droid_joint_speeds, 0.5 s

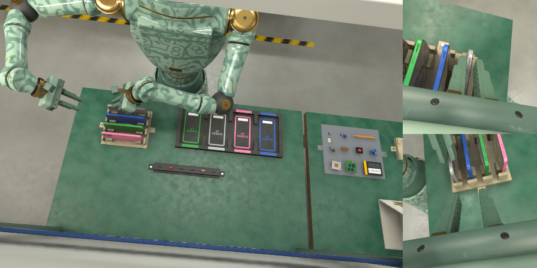R joints 68 81 -58 102 -80 93 -105, 439 -330 148, -3 71 -71, 100 4 0, 28. L joints 68 0 -72 99 -145 77 -21, 396 -209 99, 3 -70 -71, -100 -4 -1, 12. Torso joints 249. Base. Camera 862 115 1131, -35 3 -94, -12 99 8

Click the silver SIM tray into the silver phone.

[0.00, 0.00, 0.00, 0.00, 0.00, 0.00, 0.00, 0.75, 0.03, -0.01, 0.01, 0.01, 0.01, 0.03, 0.01, 1.00, 0.000, 0.000, 0.000, 0.000]
